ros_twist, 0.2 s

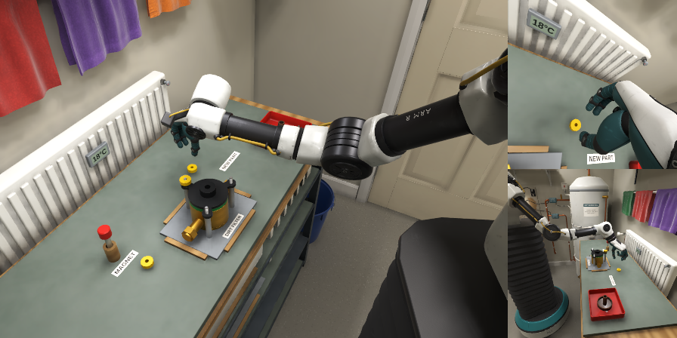R 544 -534 121, -1 0 -100, 70 -71 -1, 36, tips 15 21 124, 24 72 126, 6 72 126, -10 40 66, -21 39 59. Base. Camera 336 233 756, 3 -74 -67, -100 -6 2

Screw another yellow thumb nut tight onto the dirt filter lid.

twist: {linear: {x: 0.010, y: -0.053, z: -0.128}, angular: {x: -0.02, y: 0.00, z: 0.51}}
gripper: {position: 0.036}
thumb: {thumb_x: 0.000, thumb_y: 0.000, thumb_z: 0.000}
index: {index_x: 0.000, index_y: 0.000, index_z: 0.000}
middle: {middle_x: 0.000, middle_y: 0.000, middle_z: 0.000}
ring: {ring_x: 0.000, ring_y: 0.000, ring_z: 0.000}
little: {little_x: 0.000, little_y: 0.000, little_z: 0.000}
cmd_vel: {linear: {x: 0.000, y: 0.000}, angular: {z: 0.00}}
